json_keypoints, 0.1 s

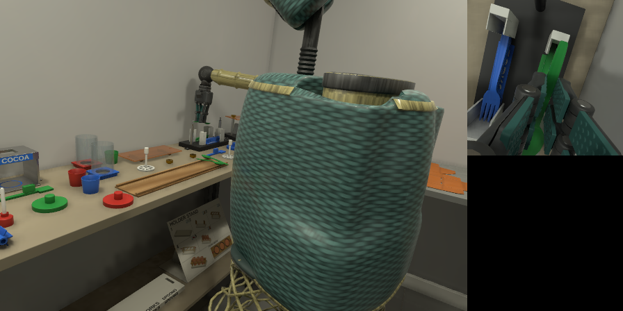R 886 -262 134, -3 9 -100, 96 30 0, 10. Base. Camera -468 664 404, 73 -63 -26, -63 -77 10
{"arm": {"points": [889.0, -273.0, 253.8, 871.2, -266.6, 134.4, 899.8, -257.8, 134.3]}, "base": [0.0, 0.0, 0.000]}

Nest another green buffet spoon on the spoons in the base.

{"arm": {"points": [888.8, -272.7, 242.4, 872.4, -265.8, 122.9, 898.2, -257.9, 122.9]}}
